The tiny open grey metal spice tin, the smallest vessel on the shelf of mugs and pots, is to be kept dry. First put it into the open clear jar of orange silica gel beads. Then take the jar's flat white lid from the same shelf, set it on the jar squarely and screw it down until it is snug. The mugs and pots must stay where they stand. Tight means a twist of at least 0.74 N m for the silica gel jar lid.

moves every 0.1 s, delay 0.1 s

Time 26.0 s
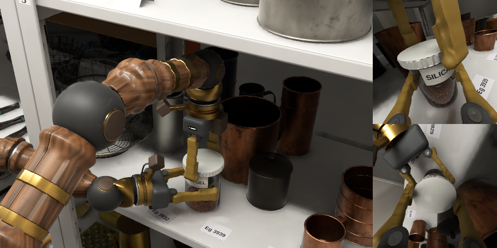C531 R510643439500600499551501586083e466574372 L514653440595509530530499405075e387628434

hold
hold
hold
hold
hold
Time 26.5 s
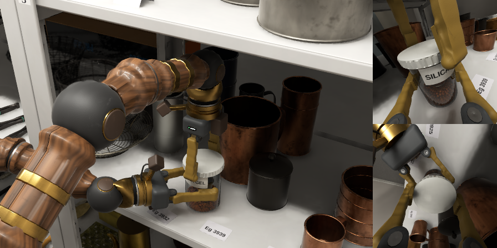C531 R510643439500600499553500585083e466574372 L514653440595509530530499405074e387628434

hold
hold
hold
hold
hold
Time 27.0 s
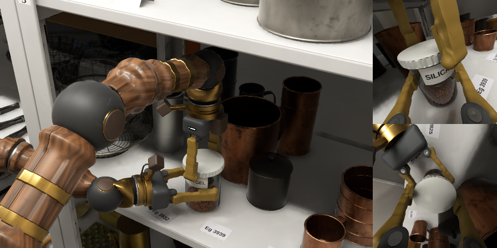C531 R510643439500600500553500585083e466574372 L514653440595509530530499405074e387629434

hold
hold
hold
hold
hold
